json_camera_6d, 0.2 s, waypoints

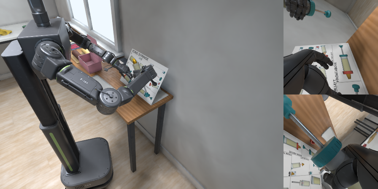R -3 -130 1081, 22 -33 92, -88 33 33, 0, tips 13 31 101, 17 47 103, 4 35 98, -11 41 100, -23 54 91. L -111 -135 1267, 33 55 77, -81 -25 53, 65, tips 13 0 105, 20 -78 105, 5 -78 105, -8 -34 55, -18 -32 50. Base. Camera 1725, 0 -77 -64
{"right": {"position": [-0.003, -0.130, 1.081], "rotation": [0.412, 0.884, 0.218, -0.883, 0.330, 0.333], "gripper": 0.000, "thumb": [0.013, 0.031, 0.101], "index": [0.017, 0.047, 0.103], "middle": [0.004, 0.035, 0.098], "ring": [-0.011, 0.041, 0.100], "little": [-0.023, 0.054, 0.091]}, "left": {"position": [-0.111, -0.135, 1.267], "rotation": [-0.482, 0.798, -0.363, -0.811, -0.248, 0.530], "gripper": 0.065, "thumb": [0.013, 0.000, 0.105], "index": [0.020, -0.078, 0.105], "middle": [0.005, -0.078, 0.105], "ring": [-0.008, -0.034, 0.055], "little": [-0.018, -0.032, 0.050]}, "base": [0.000, 0.000, 0.000]}

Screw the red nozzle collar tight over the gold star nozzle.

{"right": {"position": [-0.003, -0.130, 1.081], "rotation": [0.412, 0.885, 0.216, -0.884, 0.330, 0.332], "gripper": 0.000, "thumb": [0.012, 0.051, 0.093], "index": [0.017, 0.038, 0.101], "middle": [0.004, 0.033, 0.096], "ring": [-0.010, 0.039, 0.099], "little": [-0.023, 0.053, 0.091]}, "left": {"position": [-0.139, -0.096, 1.327], "rotation": [-0.578, 0.799, -0.168, -0.735, -0.419, 0.533], "gripper": 0.065, "thumb": [0.013, 0.000, 0.105], "index": [0.020, -0.078, 0.105], "middle": [0.005, -0.078, 0.105], "ring": [-0.008, -0.034, 0.055], "little": [-0.017, -0.032, 0.050]}, "base": [0.000, 0.000, 0.000]}
